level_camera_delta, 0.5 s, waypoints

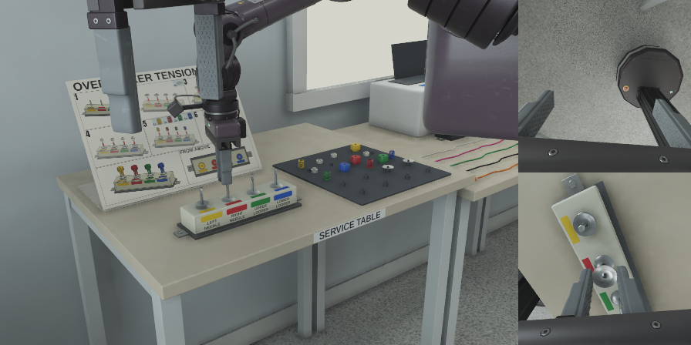R -80 360 974, 0 100 0, -28 0 96, 26. L -73 87 421, 0 100 0, 43 0 90, 110. Base. Camera 1308, -1 34 94, 100 3 0

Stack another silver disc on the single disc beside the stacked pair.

R504507500500500500474 L501500500500500500500 B500500500
